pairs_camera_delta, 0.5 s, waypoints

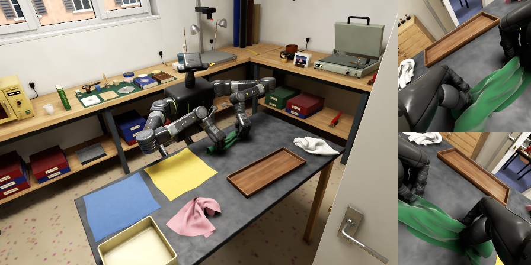R 123 70 1320, 20 72 66, 70 37 -61, 4, tips 8 29 125, 18 45 124, 5 52 126, -13 48 122, -27 49 109. L 235 20 1386, -12 87 48, -47 -48 74, 0, tips 18 -35 125, 24 -50 126, 3 -48 126, -13 -47 122, -27 -50 110. Base. Camera 823, -8 -84 -54

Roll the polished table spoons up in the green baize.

R: position x=-1 y=+0 z=+0 grip=+39 thumb thumb_x=+7 thumb_y=-12 thumb_z=-1 index index_x=+3 index_y=+30 index_z=+2 middle middle_x=-1 middle_y=+24 middle_z=-1 ring ring_x=+0 ring_y=+27 ring_z=-1 little little_x=-1 little_y=+28 little_z=+0 | L: position x=+0 y=+0 z=+0 grip=+42 thumb thumb_x=-3 thumb_y=+17 thumb_z=-1 index index_x=-2 index_y=-25 index_z=+0 middle middle_x=+0 middle_y=-26 middle_z=+0 ring ring_x=+0 ring_y=-28 ring_z=+0 little little_x=-1 little_y=-26 little_z=+0 | base forward=+0 left=+0 turn_left=+0.0
